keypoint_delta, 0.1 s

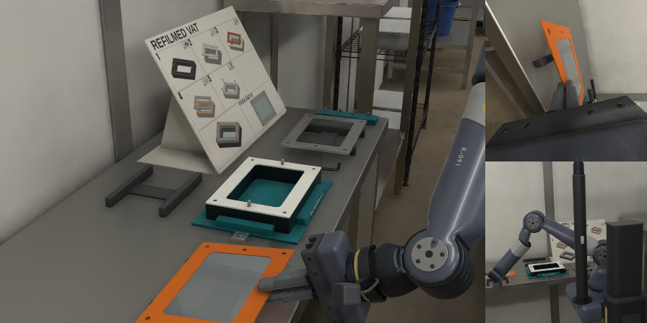R 31 482 671, -86 39 33, -36 -92 14, 5. Base. Camera 1382, 0 40 91, 100 1 0

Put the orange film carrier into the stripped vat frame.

R504492499493483503499492500 B500500500
